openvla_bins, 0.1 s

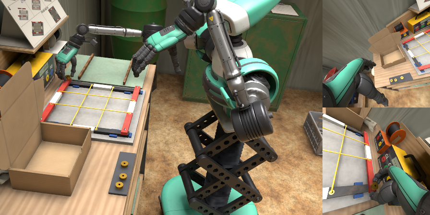R -429 -145 1571, -9 83 56, -62 39 -68, 31, tips 14 24 125, 24 70 126, 6 70 125, -10 40 66, -21 39 60. L -12 -106 945, -9 83 55, 98 -2 20, 96, tips 15 12 123, 21 -106 124, 4 -106 125, -13 -107 122, -28 -104 102. Base. Camera 1701, 9 -83 -55

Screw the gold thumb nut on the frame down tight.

128 128 128 129 123 125 82 128 128 128 128 128 128 128 128 128 128 128 128 128 128 128 128 128 128 128 128 128 255 128 128 128 128 128 128 128 128 128 128 128 128 128 128 128 128 128 128
